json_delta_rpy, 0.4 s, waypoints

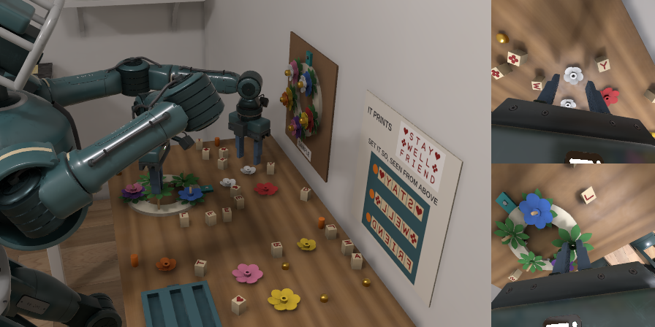R 332 44 74, 0 0 -100, -53 -85 0, 13. L 619 134 49, 0 0 -100, 39 -92 0, 50. Base. Camera 28 -1060 753, 39 79 -48, 90 -43 1

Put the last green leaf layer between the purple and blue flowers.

{"right": {"position": {"x": -0.8, "y": 0.7, "z": -5.0}, "rotation": {"roll": 0.2, "pitch": 0.1, "yaw": -0.1}, "grip": 0.09}, "left": {"position": {"x": 0.0, "y": -0.3, "z": 0.0}, "rotation": {"roll": 0.1, "pitch": -0.6, "yaw": -0.6}}, "base": {"forward": -0.1, "left": 0.1, "turn_left": 0.0}}
